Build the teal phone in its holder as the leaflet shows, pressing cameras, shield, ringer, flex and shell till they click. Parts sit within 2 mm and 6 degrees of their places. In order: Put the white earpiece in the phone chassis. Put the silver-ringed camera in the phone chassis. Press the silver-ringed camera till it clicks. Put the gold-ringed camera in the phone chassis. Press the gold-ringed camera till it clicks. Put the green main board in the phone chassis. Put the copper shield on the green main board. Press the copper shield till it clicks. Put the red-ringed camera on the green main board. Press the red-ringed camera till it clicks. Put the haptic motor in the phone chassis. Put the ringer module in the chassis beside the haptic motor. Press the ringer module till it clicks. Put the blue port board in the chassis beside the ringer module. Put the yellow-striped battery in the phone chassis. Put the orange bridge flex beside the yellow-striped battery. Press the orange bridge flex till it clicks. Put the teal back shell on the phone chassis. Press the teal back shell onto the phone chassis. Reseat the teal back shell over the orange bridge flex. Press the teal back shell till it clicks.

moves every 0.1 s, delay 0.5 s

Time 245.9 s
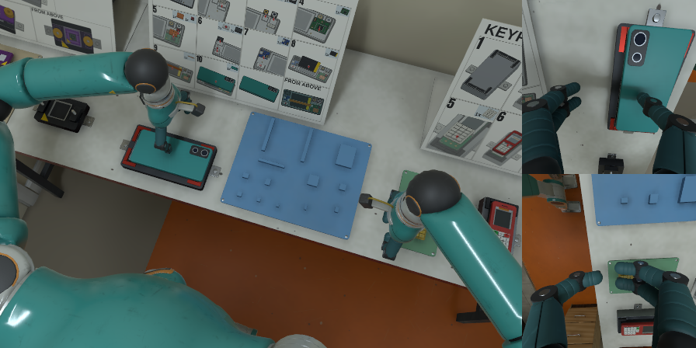C571 R557715292500600500530500595015t500483630i512515631m488515631e586653222 L449725351500600502473502404080t500549645i512452646m488451647e376677343

hold
L499508499503500499500t500499502
L499503499
L499496500t500500502
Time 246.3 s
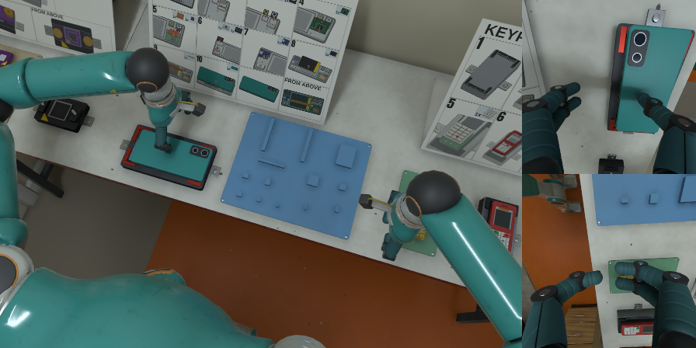C571 R557715292500600500530500595015t500483630i512515631m488515631e586653222 L450726352500600500472500404081t500549645i512452646m488451647e376678344

L499490499
L499482496
L498477492t500500499
L497475488500500500500
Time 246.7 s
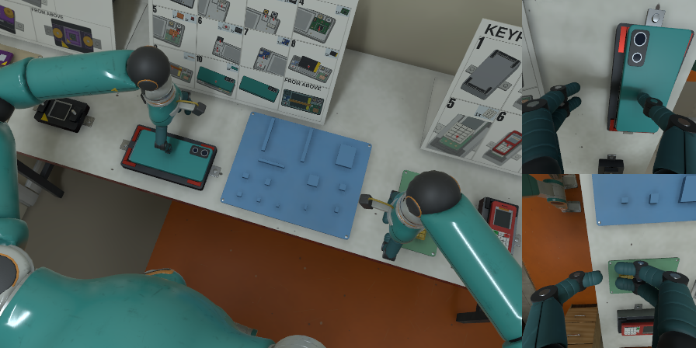C571 R557715292499600500530500595015t500483630i512515631m488515631e586653222 L449726351500600499472499404080t500549645i512452646m488451647e376677344

L496473485
L495472483499500500500e497480497
L495474483e494473495
L496480486499500501500e495479496
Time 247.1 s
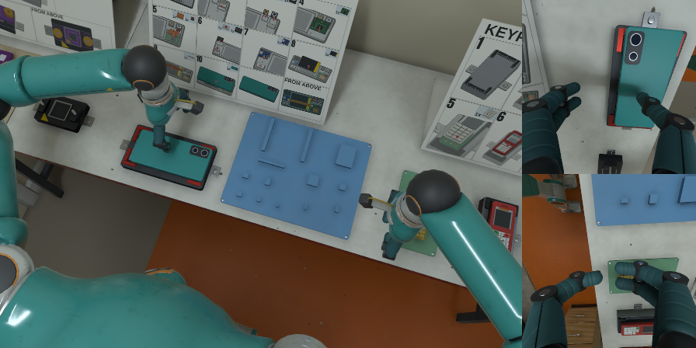C571 R557715292500600500530500595015t500483630i512515631m488515631e586653222 L449720350501600502472502404080t500549647i512452646m488451647e376674343

L497488490498500501500
L498494494
L499499497
hold
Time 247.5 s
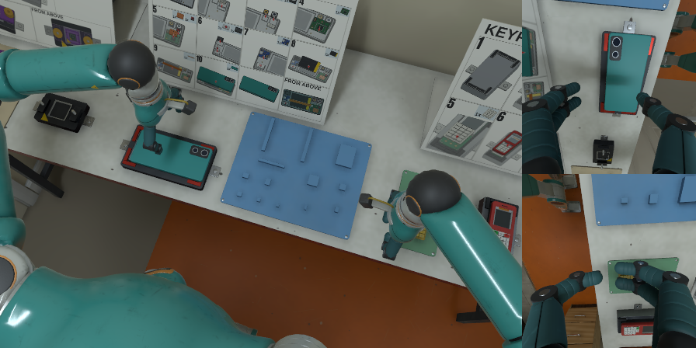C571 R557715292500600500530500595015t500483630i512515631m488515631e586653222 L447708344501600502473502404080t500549646i512452646m488451647e374665342

hold
hold
hold
hold
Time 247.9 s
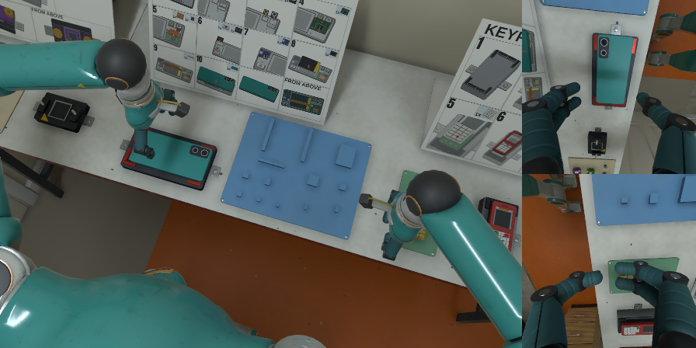C571 R557715292499600500530500595015t500483630i512515631m488515631e586653222 L446704340500600500473500404080t500549646i512452646m488451647e373663341

L505509497t500501500
L509519495500501501500
L511524495
L510524495
L508525495
L507525496501501501500
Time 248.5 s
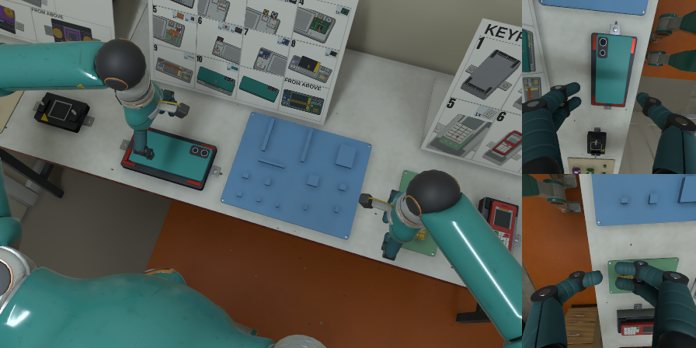C571 R557715292500600500530500595015t500483630i512515631m488515631e586653222 L446704340500600500473500404080t500549646i512452646m488451647e374664342

L505521497
L504515498
L501509499500500501500
L500505500
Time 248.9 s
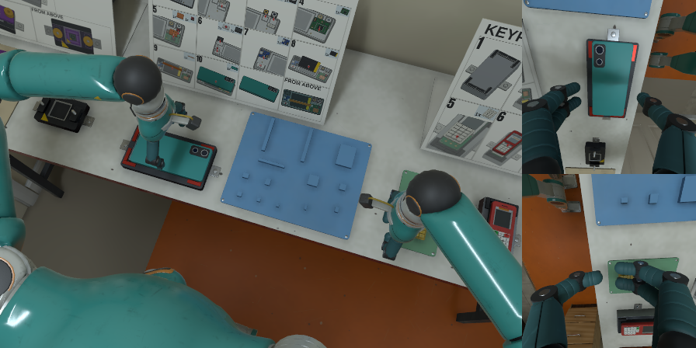C571 R557715292500600500530500595015t500483630i512515631m488515631e586653222 L450714337499600500472500404081t500550646i512452646m488451647e378669344

hold
hold
L500500500
hold
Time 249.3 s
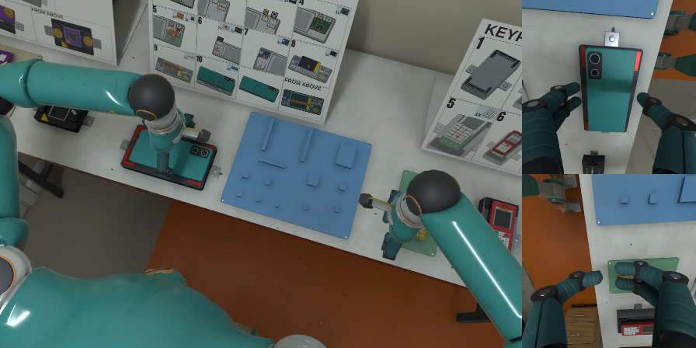C571 R557715292500600500530500595015t500483630i512515631m488515631e586653222 L452722336497600501471500404081t500550646i512452646m488451647e380673344

hold
L500506500
L500511500501501500500
L500512500
L500509500
L500506500
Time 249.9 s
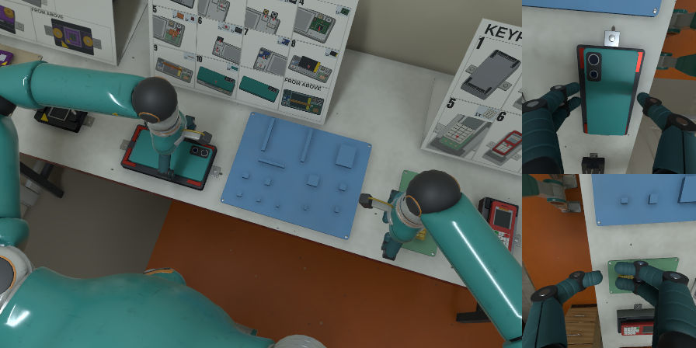C571 R557715292500600500530500595015t500483630i512515631m488515631e586653222 L452723336497600501471500404081t500550646i512452646m488451647e381673344

L501503500501500500500
hold
L500500500
hold
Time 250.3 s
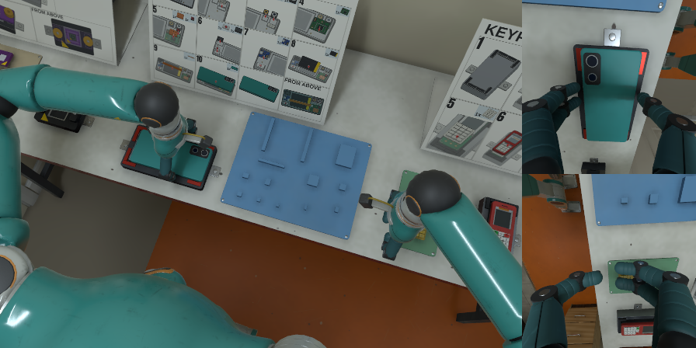C571 R557715292500600500530500595015t500483630i512515631m488515631e586653222 L452728336497600502470501405081t500550646i512452646m488451647e381675344

hold
hold
Lt500495500i500506501m500505500
hold
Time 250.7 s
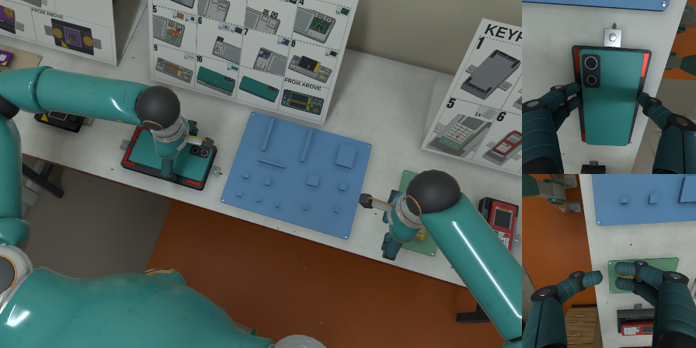C571 R557715292500600500530500595015t500483630i512515631m488515631e586653222 L452728336497600503470501405081t500550646i512452646m488451647e381676344

Lm500505500
Lt500502500i500499500m500505500
Lt500499500i500502500m500502500
Lt500495500i500505500m500504500
Lt500490500i500507500m500506500
hold
Lt500491499i500508499m500507499
Lt500491499
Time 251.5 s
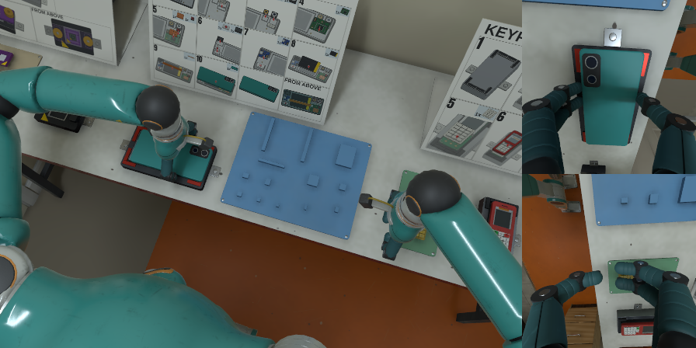C571 R557715292500600500530500595015t500483630i512515631m488515631e586653222 L452728336497600503470501405072t500546646i512456647m488456646e381676344

hold
L500498500m500507500
L500495500
L500492500e499492500
L500492500
L500493500
L501492503
L501492509500500499500
L502494516499500499500
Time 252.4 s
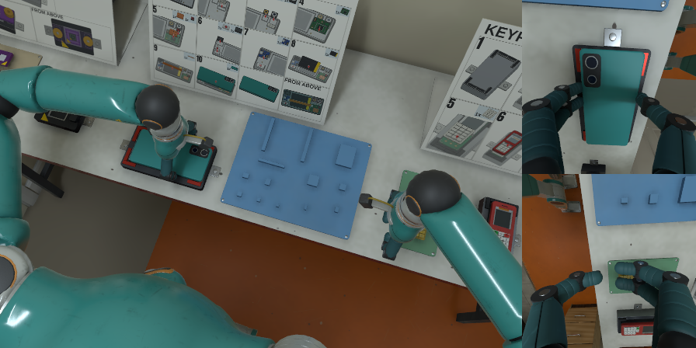C571 R557715292500600500530500595015t500483630i512515631m488515631e586653222 L452727336497600502470501405072t500546645i512457647m488457646e381674344

L503496521
L504497524
L505497525500500499500
L504498524
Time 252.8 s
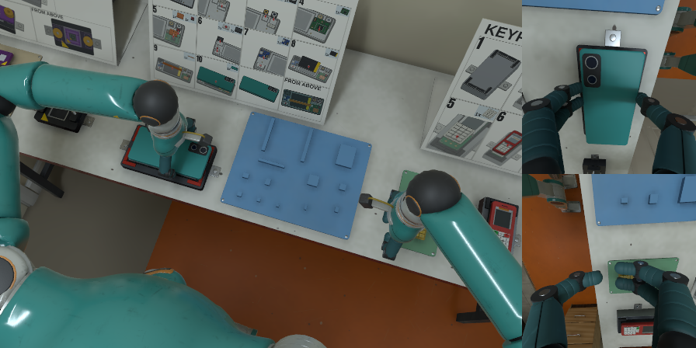C571 R557715292500600500530500595015t500483630i512515631m488515631e586653222 L453723337497600503470502405072t500546645i512457647m488457646e381672344

L504499524500500499500
L503500522
L503500518
L502500512500500499500
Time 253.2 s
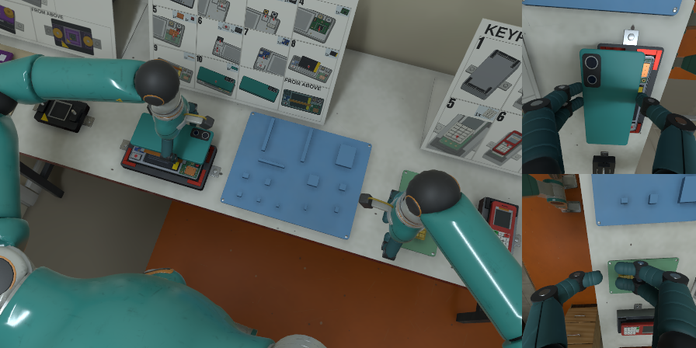C571 R557715292500600500530500595015t500483630i512515631m488515631e586653222 L454722346498600501470500405072t500546645i512457647m488457646e382672345

L501499507
L500500503
L500500501500500500500
hold
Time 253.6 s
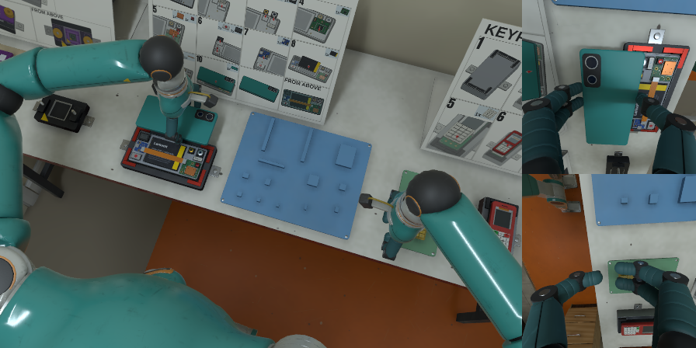C571 R557715292500600500530500595015t500483630i512515631m488515631e586653222 L456721356499600500470500405072t500546645i512457647m488457646e384673345

hold
hold
hold
L498499490
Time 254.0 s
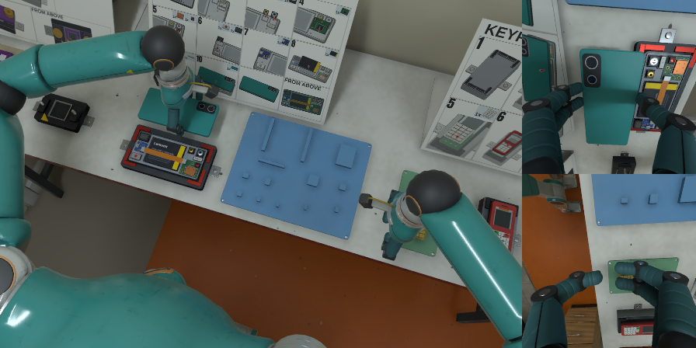C571 R557715292500600500530500595015t500483630i512515631m488515631e586653222 L456721359500600500470500405072t500546645i512457647m488457646e384673345

L495499479500501500500
L492499471
L491500468
L491502468
L492504469e491497498
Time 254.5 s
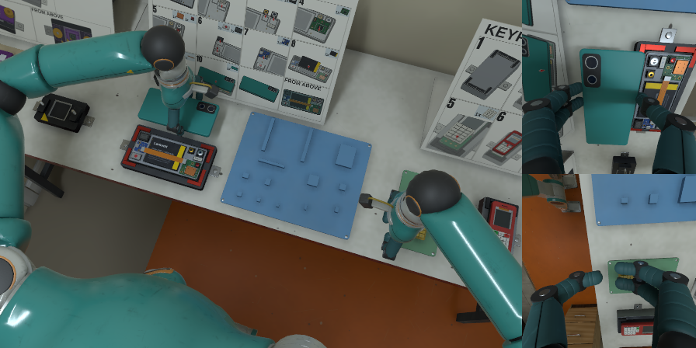C571 R557715292499600500530500595015t500483630i512515631m488515631e586653222 L456721357500600500470500405072t500546645i512457647m488457646e383673345

L494505477
L496506485500500501500
L498505493
L500504498500501500500
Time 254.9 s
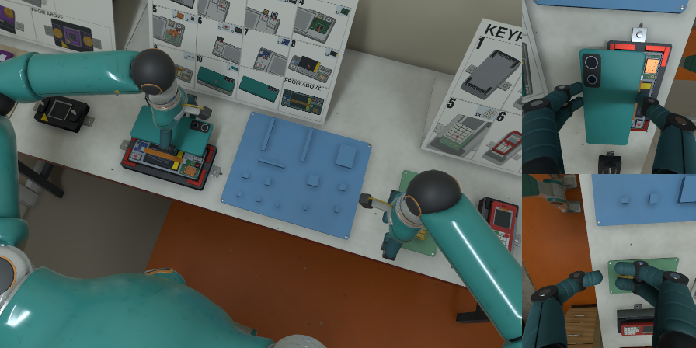C571 R557715292499600500530500595015t500483630i512515631m488515631e586653222 L452721344500600501469501405072t500546645i512457647m488457646e379673344

L500502500
L500501500
hold
hold
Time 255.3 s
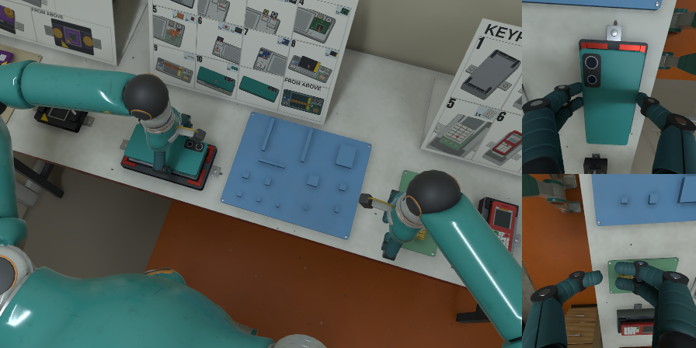C571 R557715292500600500530500595015t500483630i512515631m488515631e586653222 L450724337499600501470501405072t500546645i512457647m488457646e377673344

hold
L500503500
L500506501
L500507501500499501500
L499507501
L499506500
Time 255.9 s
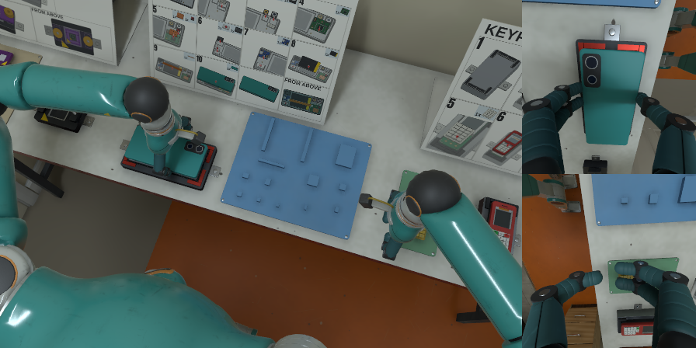C571 R557715292500600500530500595015t500483630i512515631m488515631e586653222 L450724337500600501469501405072t500546645i512457647m488457646e377673344

L500505500
L500503500
L500502500
hold
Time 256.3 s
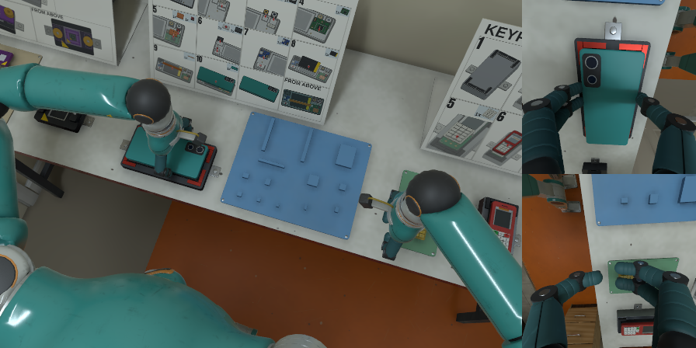C571 R557715292500600500530500595015t500483630i512515631m488515631e586653222 L450727337499600501470501405072t500546645i512457647m488457646e377674344

hold
hold
hold
hold
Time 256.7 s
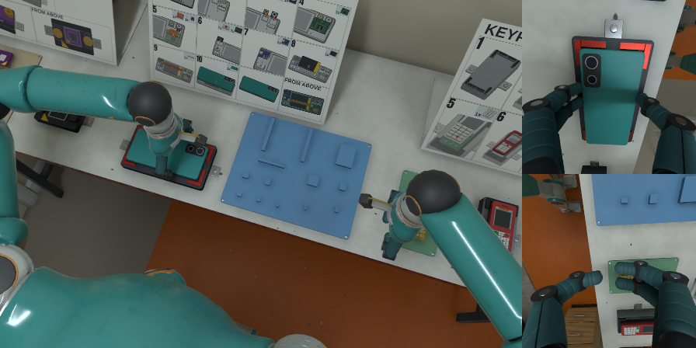C571 R557715292500600500530500595015t500483630i512515631m488515631e586653222 L450729337499600501470501405072t500546645i512457647m488457646e377675344

Lt500495500i500504500m500503500
Lt500501500i500501500m500501500
Lt500502500i500498500m500498500
Lt500502500i500497500m500497500
Lt500502500i500497500m500497500
hold
Lt500501500i500498500m500498500
Lt500499500
L500499500t500499500
L500497500
L500494500
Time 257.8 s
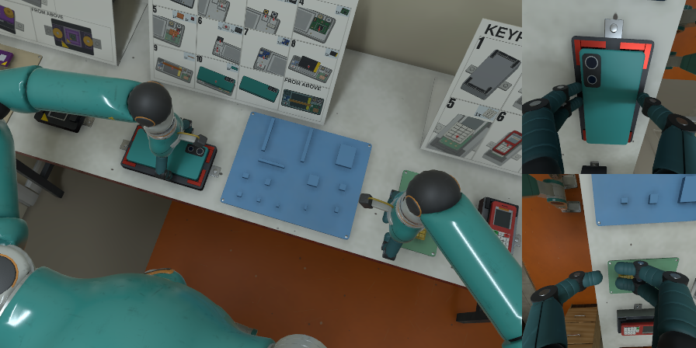C571 R557715292500600500530500595015t500483630i512515631m488515631e586653222 L450729337499600501470501405079t500550646i512453647m488453647e377675344

L500491500
L500490506
L499492516499500500500
L498495523
L497498526
L498500523
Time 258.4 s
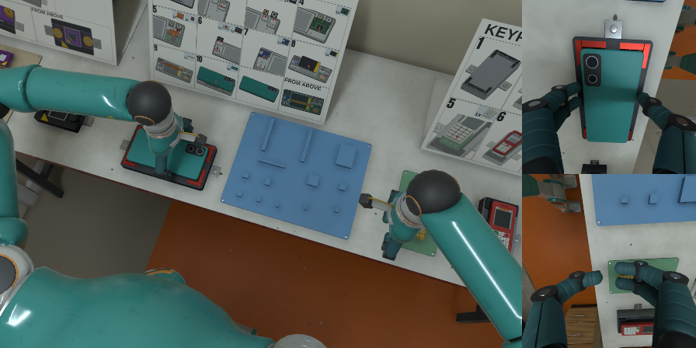C571 R557715292500600500530500595015t500483630i512515631m488515631e586653222 L450727337499600501469501405079t500549645i512453647m488452647e377674344

L499501518
L499501512500500499500
L499502507
hold
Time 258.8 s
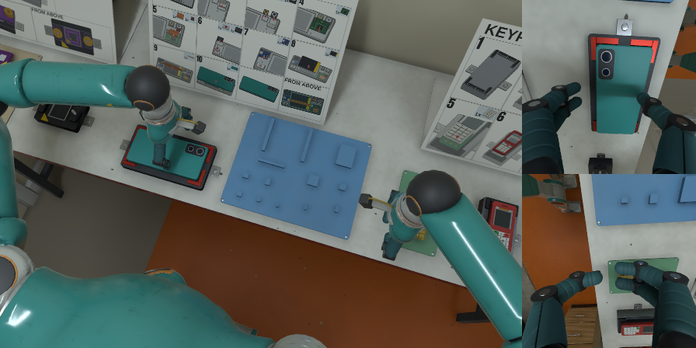C571 R557715292500600500530500595015t500483630i512515631m488515631e586653222 L450724345499600500469500405079t500549645i512453647m488452647e376673343

hold
hold
hold
hold
